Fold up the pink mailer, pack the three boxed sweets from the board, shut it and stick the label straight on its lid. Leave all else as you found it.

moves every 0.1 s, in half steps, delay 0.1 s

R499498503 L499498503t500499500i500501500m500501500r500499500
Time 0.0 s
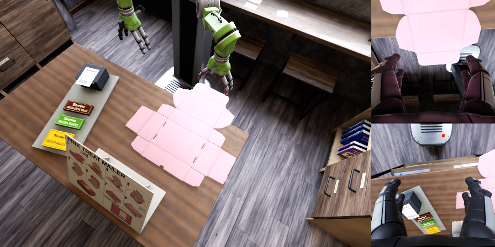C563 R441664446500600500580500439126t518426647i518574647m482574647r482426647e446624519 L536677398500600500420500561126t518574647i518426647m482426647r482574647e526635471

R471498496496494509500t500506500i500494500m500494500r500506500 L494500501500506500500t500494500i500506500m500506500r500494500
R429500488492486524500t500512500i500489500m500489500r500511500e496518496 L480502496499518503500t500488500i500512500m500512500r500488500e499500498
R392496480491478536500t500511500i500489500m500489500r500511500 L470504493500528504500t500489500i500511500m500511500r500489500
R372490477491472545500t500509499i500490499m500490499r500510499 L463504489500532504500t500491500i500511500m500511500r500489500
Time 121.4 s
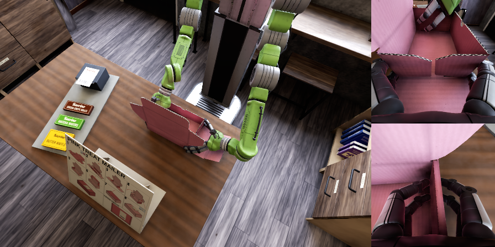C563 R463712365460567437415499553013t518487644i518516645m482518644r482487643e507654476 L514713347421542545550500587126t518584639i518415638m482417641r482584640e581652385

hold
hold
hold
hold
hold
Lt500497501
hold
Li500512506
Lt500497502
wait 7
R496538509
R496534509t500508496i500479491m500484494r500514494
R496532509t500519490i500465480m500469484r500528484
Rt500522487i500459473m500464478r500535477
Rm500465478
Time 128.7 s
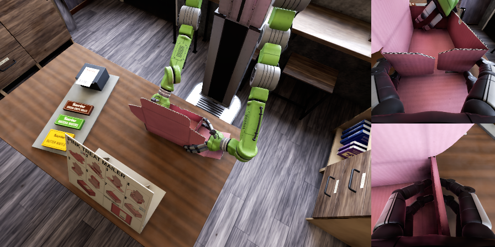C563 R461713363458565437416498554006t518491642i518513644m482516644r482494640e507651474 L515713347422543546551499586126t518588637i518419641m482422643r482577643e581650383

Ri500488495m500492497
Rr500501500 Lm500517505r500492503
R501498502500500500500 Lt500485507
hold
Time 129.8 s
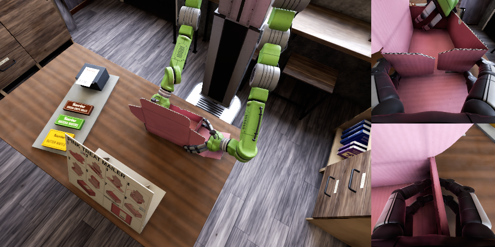C563 R461713363457564436416497554006t518490642i518513645m482515644r482493641e507652475 L515713347422543546551500586126t518588638i518419641m482422643r482577644e581650383

Rt500498500i500501500m500501500r500498500
Rt500497501i500501500m500502500r500497501 Lt500483507r500494502
Rt500498500
Ri500501499r500498500
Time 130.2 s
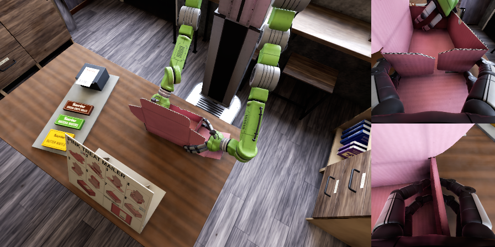C563 R461713363458564436415498553011t518488643i518515645m482518644r482491641e507652475 L515713347422543546551500586126t518588638i518419641m482422643r482576643e581650383

Rm500499500
R500494500499498498500m500498500
R500484500498496496500
R501482502m500498499
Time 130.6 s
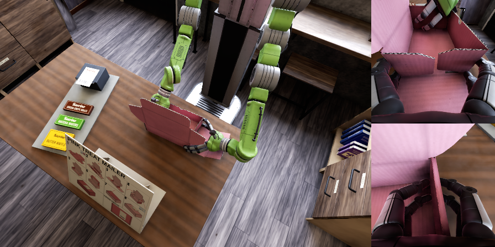C563 R461713363459564435415499553013t518487643i518516644m482518644r482489641e507651475 L514713347422542546551500586126t518587638i518419641m482422643r482576643e581650383

Rt500499500
R500490504504494494500i500499500
R504482507510486484500m500496498e495488498
R504474509515480477500i500499500m500494498r500501500e491488496 Lr500496502
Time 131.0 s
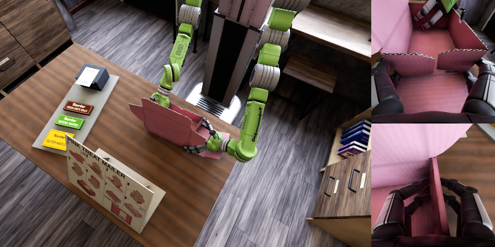C563 R461710363461566435414500551015t518487643i518518645m482521645r482488641e507650475 L514713347422542546551500586126t518587638i518419641m482422643r482576643e581650383

R507470510516478474500t500494504i500504502m500502502r500492505e488490490
R508472512516484474500t500495503i500499501m500500501r500494504e487490484 L501502502
R509476518520490472500t500502500i500490497m500491498r500505500e486490480
R507476523522494473500t500511496i500480492m500481493r500517494e481490476
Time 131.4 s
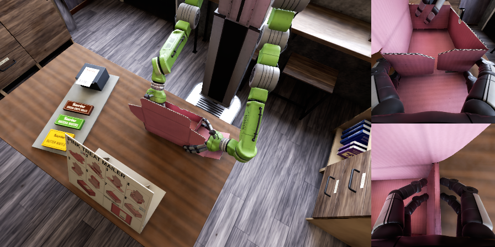C563 R463705366481578440410510542022t518482645i518520646m482522646r482482645e505648474 L514713347422542547551500586126t518587638i518419641m482422643r482576644e581650383

R506478526524494472500e479490472
R509480527522494473500t500511495i500477489m500477490r500520490e479492471
R509486527523494475500t500505498i500487494m500486494r500508496e478494469 Le500502504
R509490527524494477500t500499500i500496499m500495498r500501499e477494467 Lt501481509m499515505r500496501
